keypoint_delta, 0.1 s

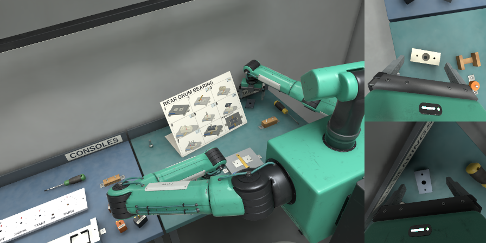R 279 1018 1322, 5 99 11, 94 -1 -34, 110. L -84 1014 713, -50 86 -2, -2 1 100, 110. Base. Camera 1074, -8 66 75, 99 12 0

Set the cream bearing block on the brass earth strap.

R500500500 L492514501 B500500500
